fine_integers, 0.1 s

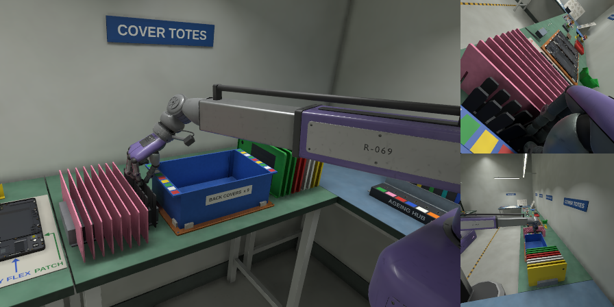R 758 306 104, 12 0 -99, 2 100 0, 6, tips 15 37 121, 23 57 122, 6 58 121, -8 30 72, -18 31 64. Base. Camera -21 591 539, 74 -55 -38, -57 -82 9
75835,30638,10390,281,30200,7,579,1471,3674,12123,2337,5710,12155,579,5795,12139,-826,2962,7222,-1759,3124,6378,0,0,0

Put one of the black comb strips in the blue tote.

75766,30717,10336,242,30204,0,117,1533,4021,12238,2340,5804,12209,656,5689,12326,-883,3148,7769,-1806,3290,7032,12,-8,6
